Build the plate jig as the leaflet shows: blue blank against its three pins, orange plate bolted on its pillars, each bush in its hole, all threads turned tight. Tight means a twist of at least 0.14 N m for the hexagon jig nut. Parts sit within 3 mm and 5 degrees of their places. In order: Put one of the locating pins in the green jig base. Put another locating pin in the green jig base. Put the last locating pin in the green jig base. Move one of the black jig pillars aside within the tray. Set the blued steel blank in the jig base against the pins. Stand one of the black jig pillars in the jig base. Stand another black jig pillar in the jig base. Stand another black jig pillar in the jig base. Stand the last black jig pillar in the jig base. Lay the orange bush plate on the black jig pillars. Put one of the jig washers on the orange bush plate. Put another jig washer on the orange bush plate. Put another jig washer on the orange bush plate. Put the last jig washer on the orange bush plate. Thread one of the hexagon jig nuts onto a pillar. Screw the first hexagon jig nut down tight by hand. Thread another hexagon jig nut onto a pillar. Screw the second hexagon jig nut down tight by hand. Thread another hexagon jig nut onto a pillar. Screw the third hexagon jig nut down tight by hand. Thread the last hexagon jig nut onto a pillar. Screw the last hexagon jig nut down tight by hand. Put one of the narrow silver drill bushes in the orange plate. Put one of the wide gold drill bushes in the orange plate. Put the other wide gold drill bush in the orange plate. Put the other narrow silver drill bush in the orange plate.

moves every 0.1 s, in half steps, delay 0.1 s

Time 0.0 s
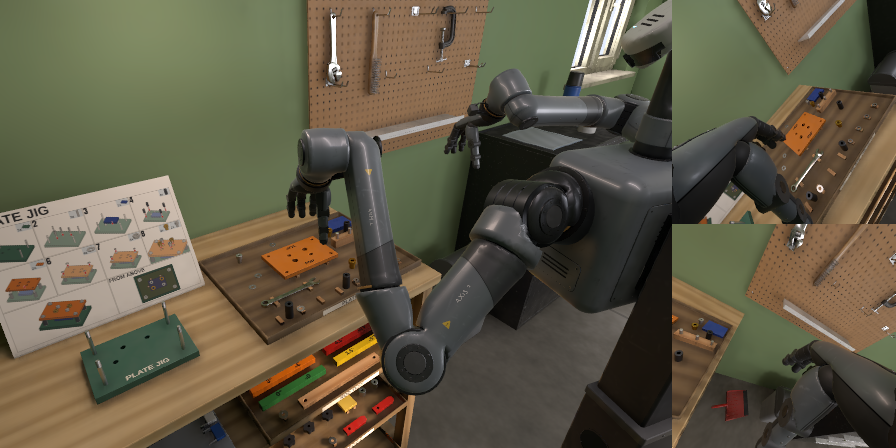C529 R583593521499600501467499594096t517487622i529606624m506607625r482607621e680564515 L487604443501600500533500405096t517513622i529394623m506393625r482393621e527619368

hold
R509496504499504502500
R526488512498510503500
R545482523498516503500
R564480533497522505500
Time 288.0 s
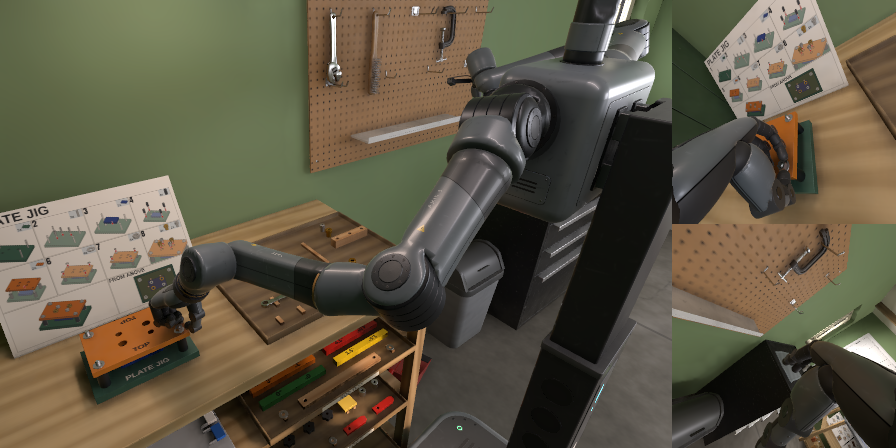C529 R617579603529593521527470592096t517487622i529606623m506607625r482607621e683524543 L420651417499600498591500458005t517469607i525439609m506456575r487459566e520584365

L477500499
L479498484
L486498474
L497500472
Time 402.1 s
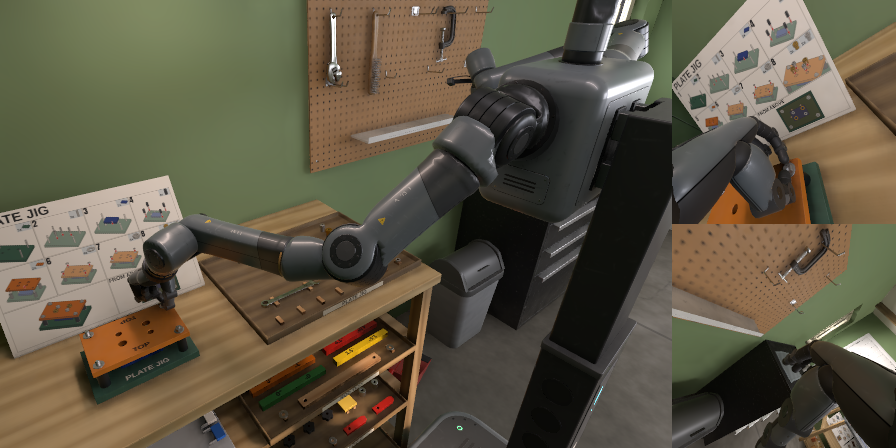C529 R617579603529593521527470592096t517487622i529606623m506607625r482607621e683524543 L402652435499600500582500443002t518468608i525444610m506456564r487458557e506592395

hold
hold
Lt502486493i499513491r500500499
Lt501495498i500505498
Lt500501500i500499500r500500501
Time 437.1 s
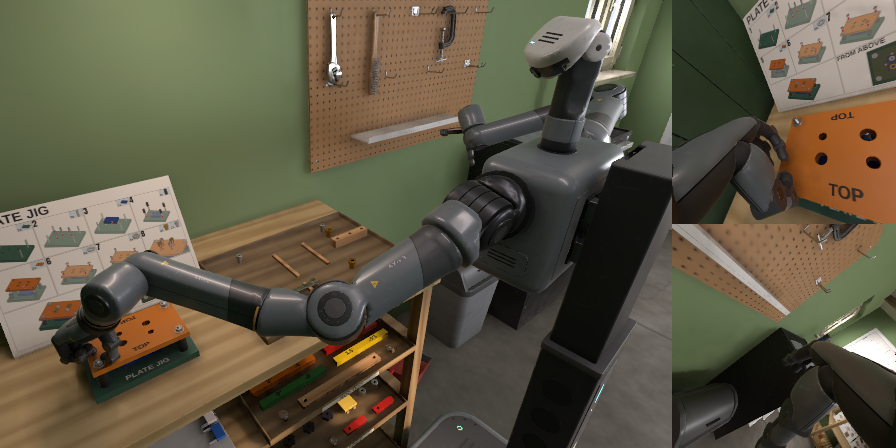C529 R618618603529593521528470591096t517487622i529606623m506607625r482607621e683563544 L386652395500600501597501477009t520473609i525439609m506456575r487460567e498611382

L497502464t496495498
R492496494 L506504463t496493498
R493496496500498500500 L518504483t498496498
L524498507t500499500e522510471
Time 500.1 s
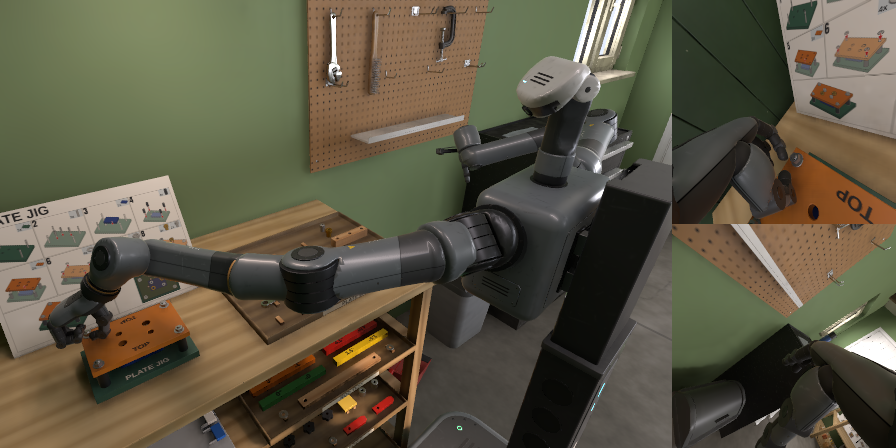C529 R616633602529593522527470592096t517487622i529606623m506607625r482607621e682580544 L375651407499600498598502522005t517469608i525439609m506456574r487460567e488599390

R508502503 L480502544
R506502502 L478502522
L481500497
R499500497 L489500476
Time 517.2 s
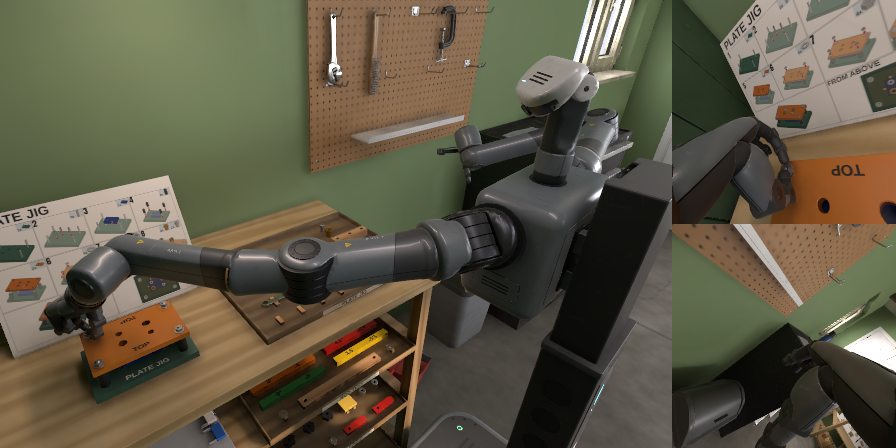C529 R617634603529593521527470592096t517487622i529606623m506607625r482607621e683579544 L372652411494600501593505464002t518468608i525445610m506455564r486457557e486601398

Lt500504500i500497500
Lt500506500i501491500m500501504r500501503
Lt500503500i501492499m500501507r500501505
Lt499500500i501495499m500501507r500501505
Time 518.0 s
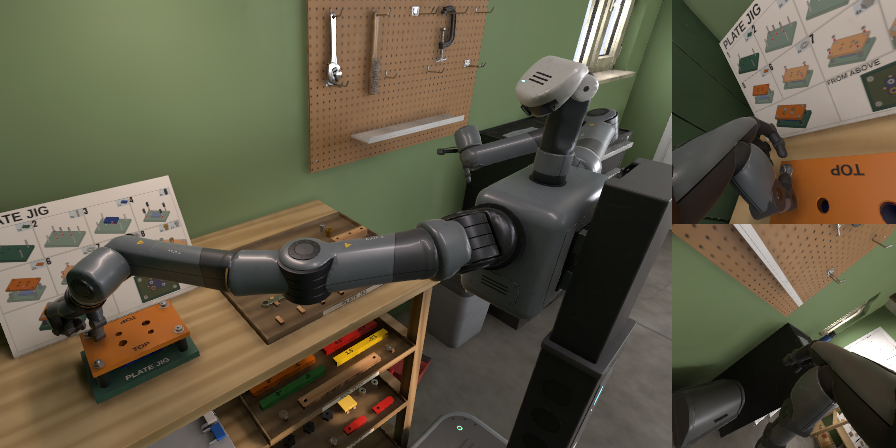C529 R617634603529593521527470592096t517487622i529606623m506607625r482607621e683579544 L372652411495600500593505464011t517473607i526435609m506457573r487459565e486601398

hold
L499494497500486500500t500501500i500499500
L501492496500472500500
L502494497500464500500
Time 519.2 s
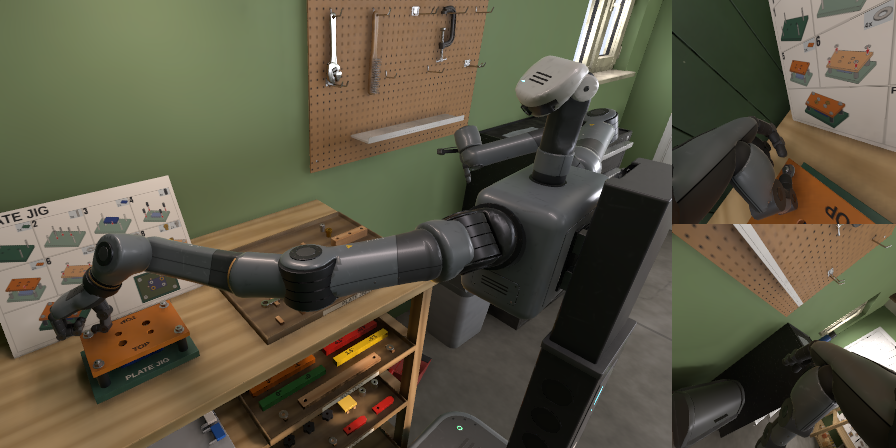C529 R617634603529593521527470592096t517487622i529606623m506607625r482607621e683579544 L372651410495600498597505523012t517474607i526434609m506457574r487460566e487601393

L502500501500464500500
L503500499500464500500
L500502500500464500500
L500504500500464500500
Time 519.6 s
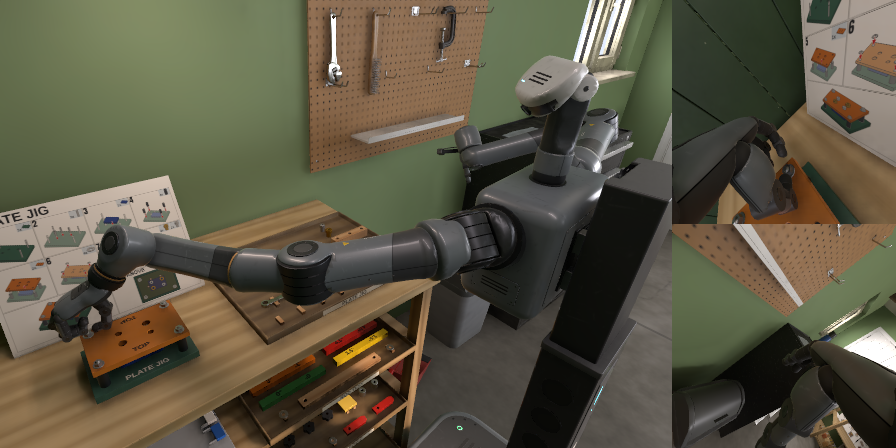C529 R617634603529593521527470592096t517487622i529606623m506607625r482607621e683579544 L373651410495600496587506548012t517474607i526434609m506457574r487460566e486602398

L502504501498466499500
L502504501498470499500
L503504502500478500500
L503502507500488500500e498488557
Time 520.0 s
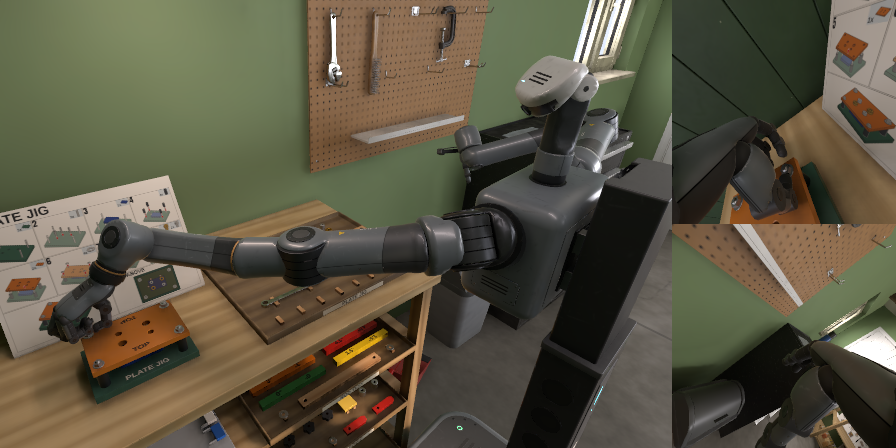C529 R617634603529593521527470592096t517487622i529606623m506607625r482607621e683579544 L372651411496600496573506568012t517474607i526434609m506457574r487460566e484604414

L500498500500492500500
Re499502497 L498492496e498486513
Le497488501
hold
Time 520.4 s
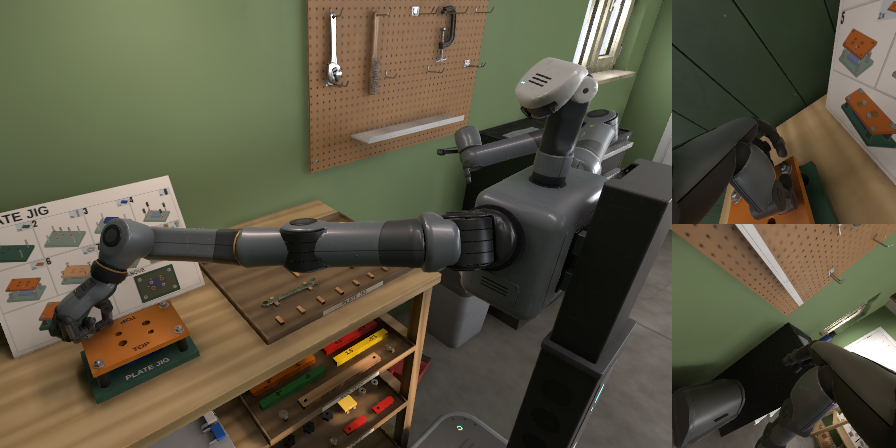C529 R617634603529593521527470592096t517487622i529606623m506607625r482607621e683580543 L372651411496600496570506571012t517474607i526434609m506457574r487460566e484603421

L503504499498500499500
hold
hold
L499502497t500498500i500502500
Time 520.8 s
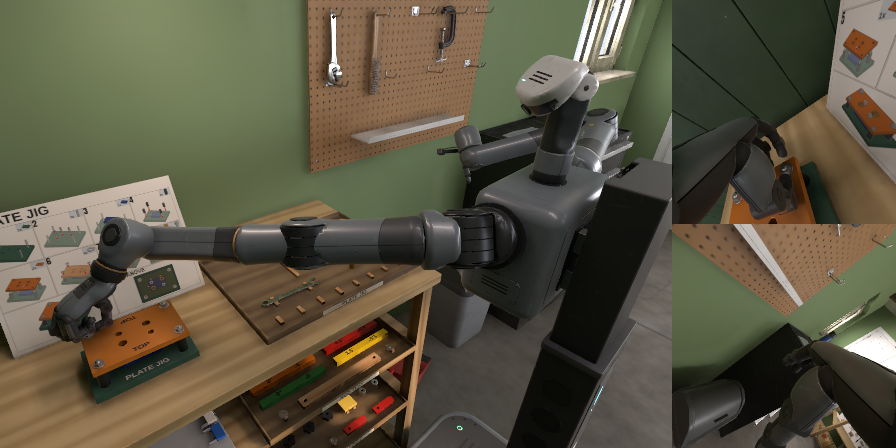C529 R617634603529593521527470592096t517487622i529606623m506607625r482607621e683580544 L373651411496600495570506571012t517474607i526434609m506457574r487460566e484602421

L498504496i500502499
Re500500500 L498502496499500502500i500501500e497494483
L500500500i500501500e497480472
L501500498t501497499i500503499m500500498r500500498e498478477
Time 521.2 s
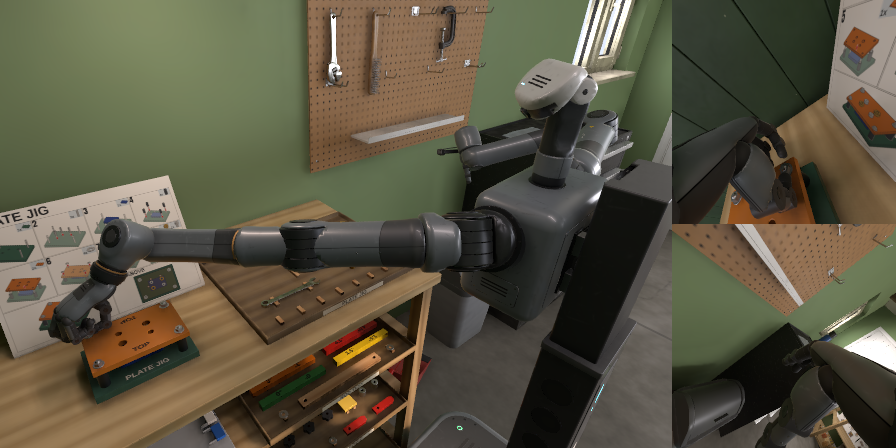C529 R617633603529593521527470592096t517487622i529606623m506607625r482607621e683581543 L372651410495600494570507571010t517472607i526435608m506457574r487460566e483602419

Lt501495498i500505498m500500497r500500497
Lt500501501i500499501m500500501r500500501
Lt499503501i500500501
Li499503501
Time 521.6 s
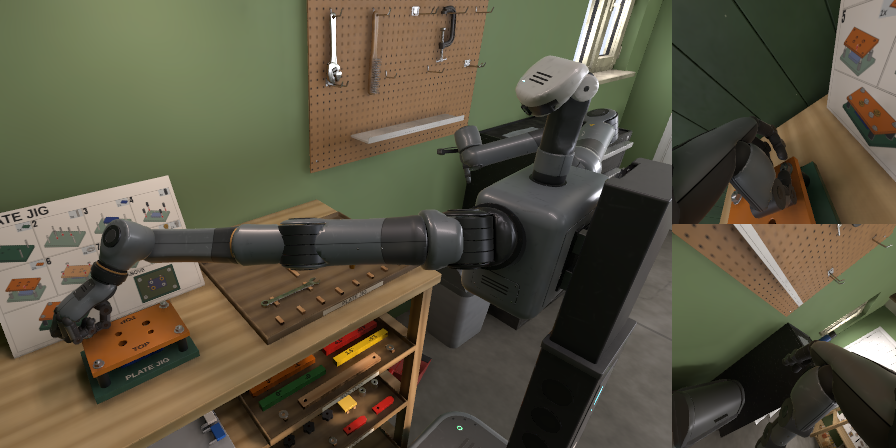C529 R617634603529593521527471592096t517487622i529606623m506607625r482607621e683580544 L373652410495600494570507571007t518470607i525437608m506457573r487460566e483599417

hold
Li500505500
Li499505500
Li499505500
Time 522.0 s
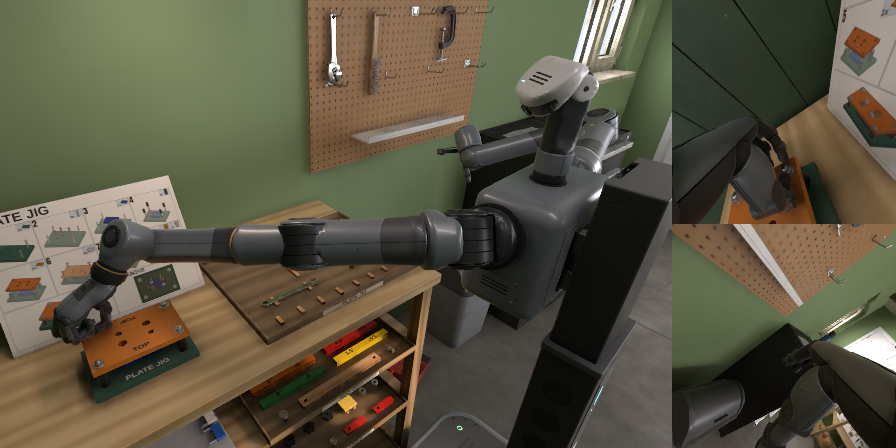C529 R617634603529593521527470592096t517487622i529606623m506607625r482607621e683580544 L372652410495600495570507571007t517473607i525442609m506457575r487460567e483599417

Li499505500
Lt501498500i500501499
Lt501492498i500505496m500500498r500500498
Lt501487495i499509493m500500497r500500497
Lt501491496i499509494m500500497r500500497
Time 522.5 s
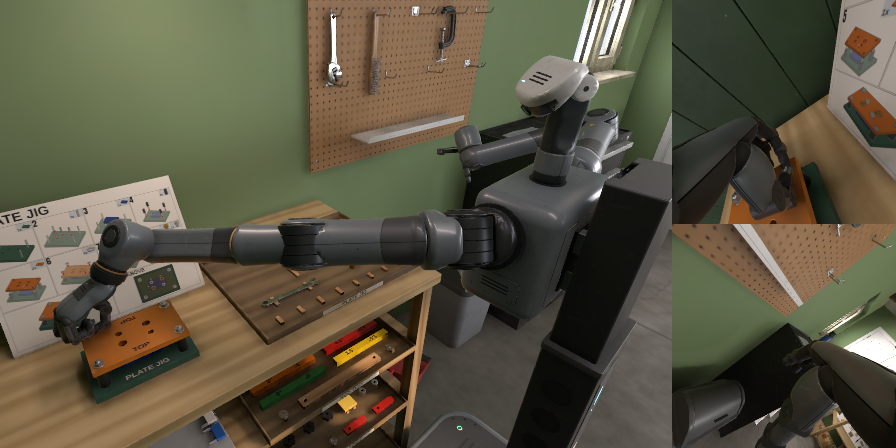C529 R617634603529593521527470592096t517487622i529606623m506607625r482607621e683580544 L373652410495600495570507571004t517471607i525445609m506457574r487460566e483599417

Lt501490496i499511494m500500497r500500497
Lt501491497i499510495m500500497r500500497
Lt501493497i499509495m500500497r500500497
Lt501491497i499511494m500500497r500500497
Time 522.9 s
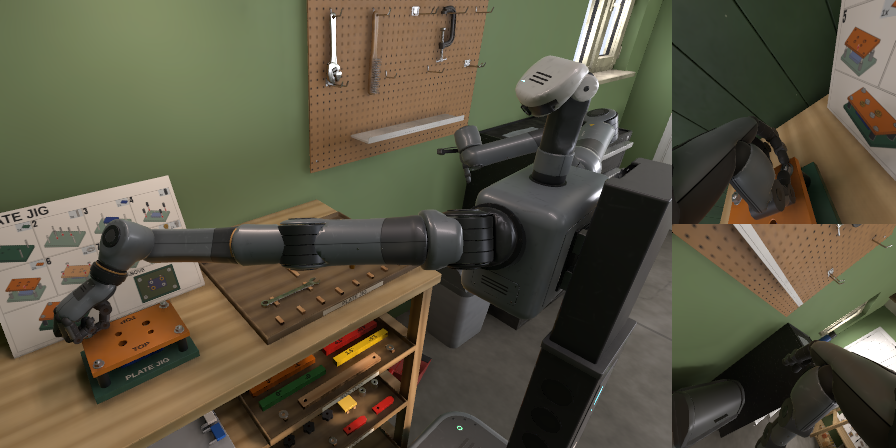C529 R617634603529593521527470592096t517487622i529606623m506607625r482607621e683580544 L372651410495600495570507571002t517469607i525445609m506457570r487460562e483599417

Lt502489495i499512492m500500497r500500497
Lt502487494i499513491m500500497
Lt502486494i499514491m500500497r500499498
Li499515490m500499498
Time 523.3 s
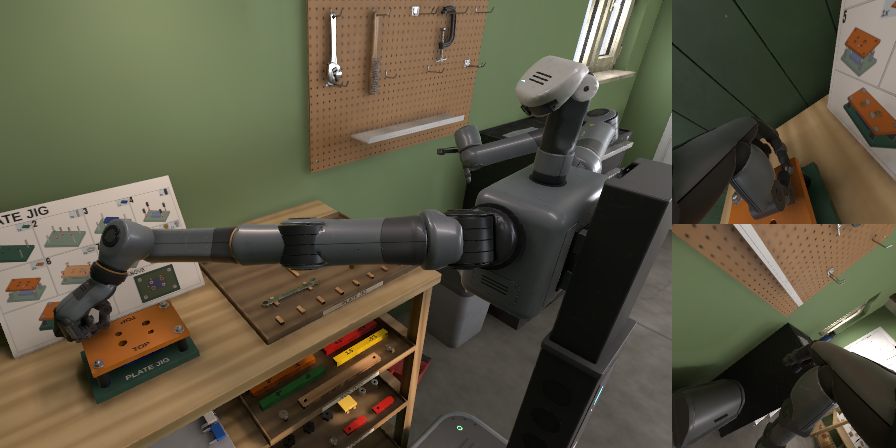C529 R617634603529593521527470592096t517487622i529606623m506607625r482607621e683580544 L372651410495600494570507571002t517469607i525445609m506456566r487460559e483599417

Lt503485493r500499499
Li499516489m500499499r500498499
hold
hold
L500504500498514499500e503498456
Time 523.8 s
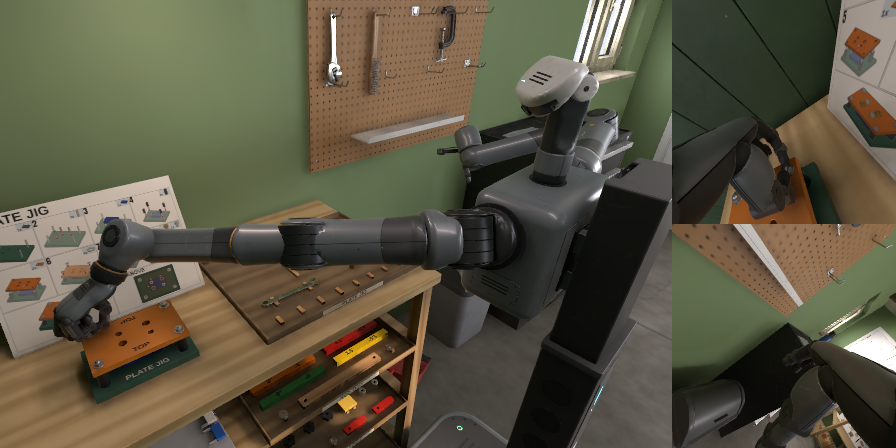C529 R617634603529593521527470592096t517487622i529606623m506607625r482607621e683580544 L372651410495600495570507571002t517469607i525445609m506455564r486457557e483599417

L500500500498528499500
L497498501500534500500
L497498501502536501500
L499498502500538500500
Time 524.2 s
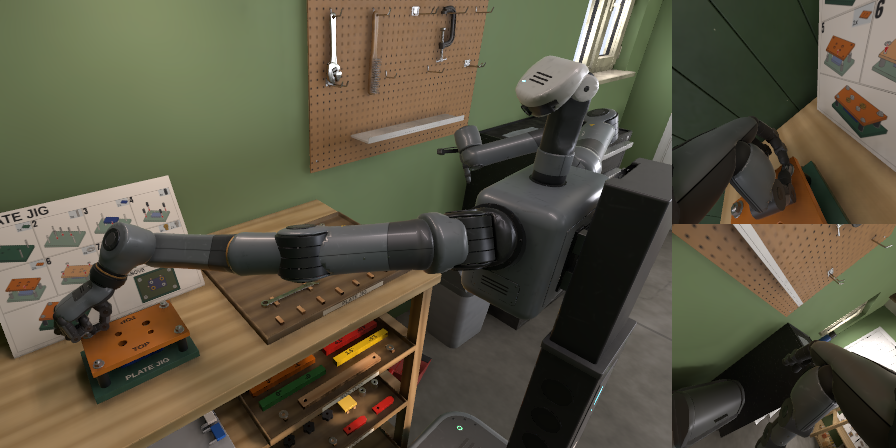C529 R617634603529593521527470592096t517487622i529606623m506607625r482607621e683580544 L372652410495600495582507556002t518469607i525446609m506455564r486457556e484597405

L499496502500536500500
L499496502500528500500
L500496500500518500500
L502498501500494500500
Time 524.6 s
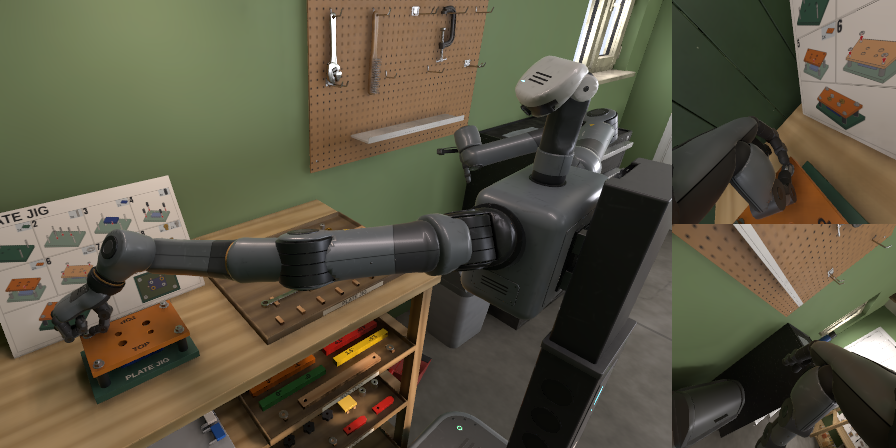C529 R617634603529593521527470592096t517487622i529606623m506607625r482607621e683580544 L372652410494600496593507537002t518469608i525445610m506455564r486457556e486594397

hold
hold
hold
hold
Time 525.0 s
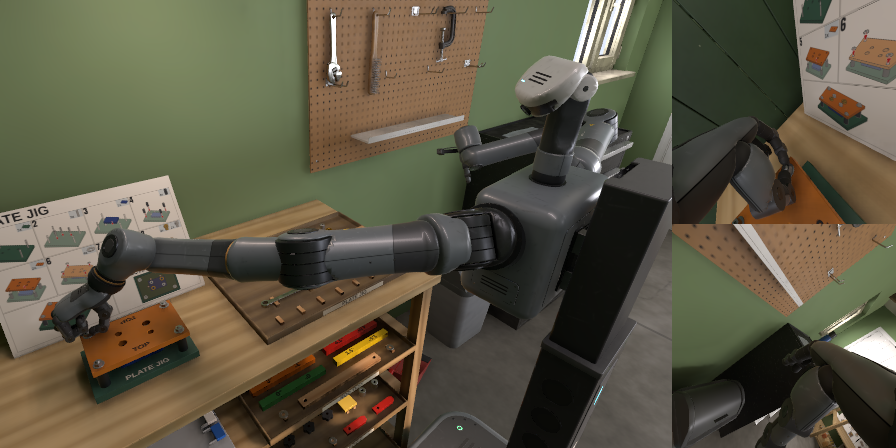C529 R617634603529593521527470592096t517487622i529606623m506607625r482607621e683580544 L372652410495600495591507541002t518469608i525446610m506455564r486457556e485595397

L500498500500514500500
L500498500500528500500
L500498500500532500500
L500498500500530500500
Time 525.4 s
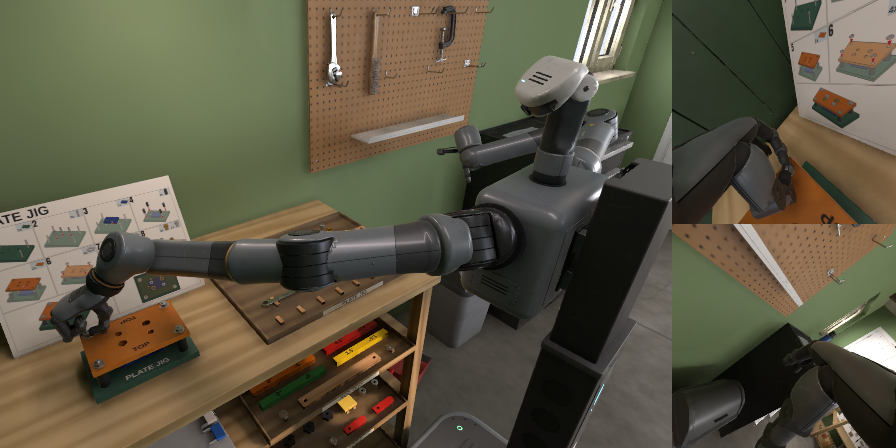C529 R617634603529593521527470592096t517487622i529606623m506607625r482607621e683580544 L372652410494600496596507529002t518469608i525445610m506455564r486457556e486594395

L502498501500520500500
L502498501
hold
hold
L502498501500510500500
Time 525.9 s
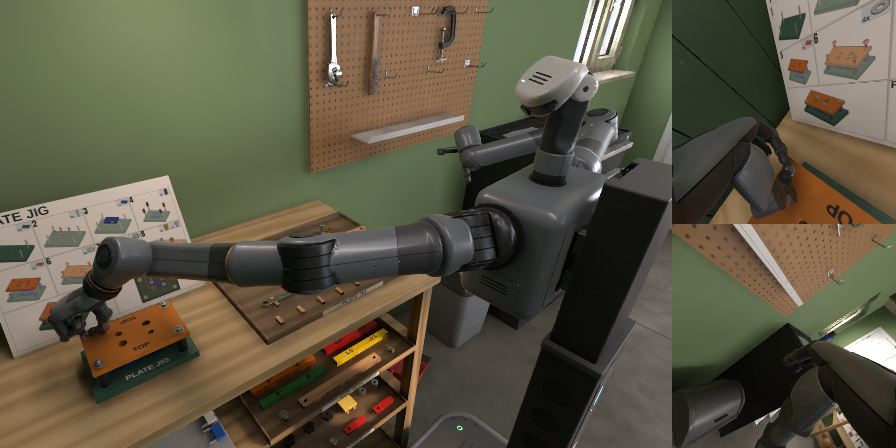C529 R617634603529593521527470592096t517487622i529606623m506607625r482607621e683580544 L372652410494600497598506518003t519469608i525445610m506455564r486457556e487593393

L502498501500520500500
L502498501498524499500
L502500501498524499500
Lt500484492i499517487
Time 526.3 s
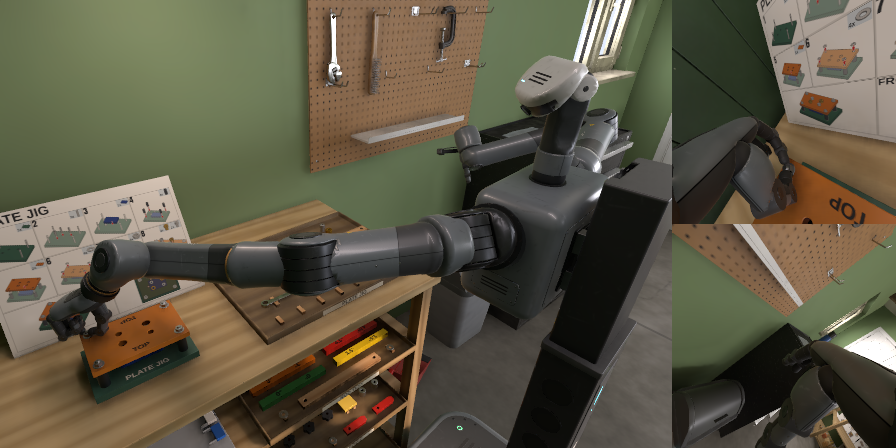C529 R617634603529593521527470592096t517487622i529606623m506607625r482607621e683580544 L372652410494600497600506507003t519469608i525445610m506455564r486457556e487593392

L502500501500506500500
hold
hold
L502500501500514500500
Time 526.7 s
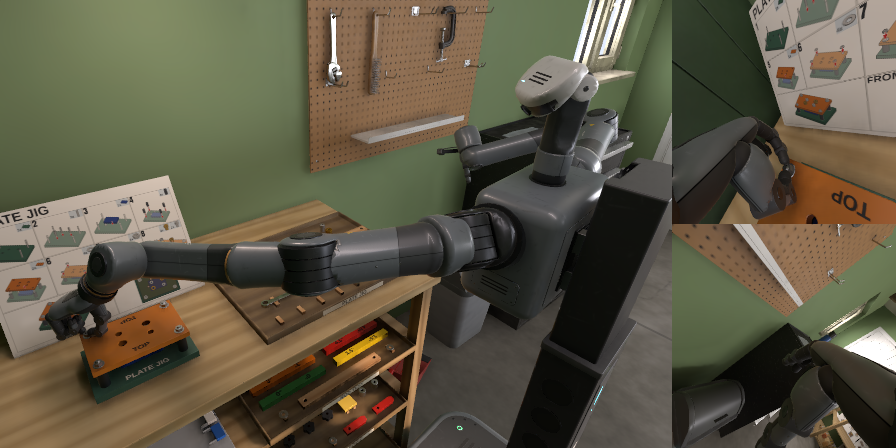C529 R617634603529593521527470592096t517487622i529606623m506607625r482607621e683580544 L372652410494600497600506501003t518469608i525445610m506455564r486457556e487593392

L502500501500526500500
L502500501500532500500
L502500504500530500500
L502502504500520500500
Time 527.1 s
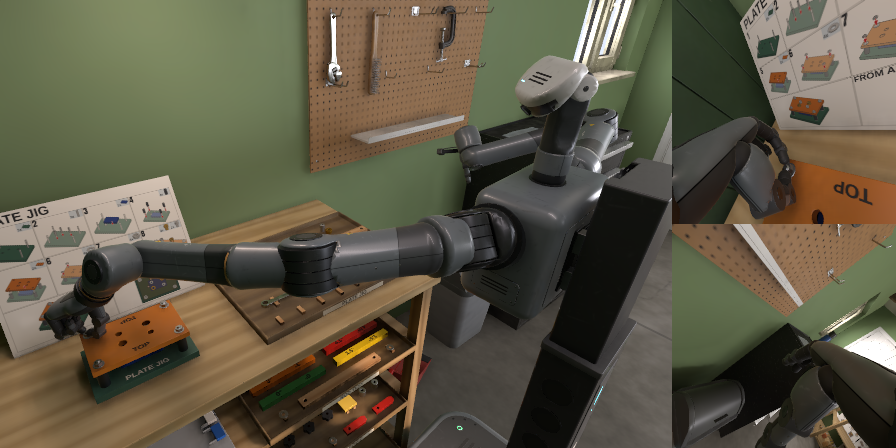C529 R617634603529593521527470592096t517487622i529606623m506607625r482607621e683580544 L372652410494600498599506486003t518469608i525445610m506455564r486457556e487594392

hold
hold
hold
L500498500500500500500
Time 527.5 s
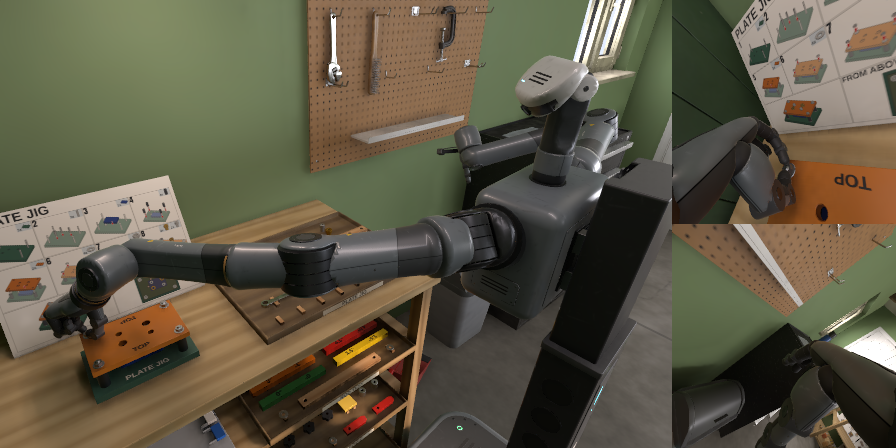C529 R617634603529593521527470592096t517487622i529606623m506607625r482607621e683580544 L372652410493600498597506478003t517469608i525445610m506455564r486457556e487595393

hold
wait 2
Lt501490496i499511493
Lt500498499i500502499
Lt500501500i500499500
